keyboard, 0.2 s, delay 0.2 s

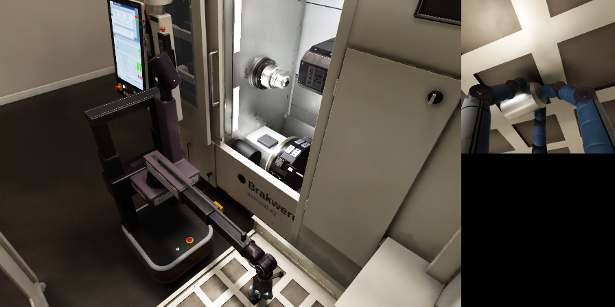R 145 1335 628, -2 100 -1, -13 -1 -99, 29, tips 0 -27 146, 10 6 140, -23 17 146. Camera 1363, 0 63 78, 100 -1 0

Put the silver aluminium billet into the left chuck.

> r1 x15 middle -1 -1 -1
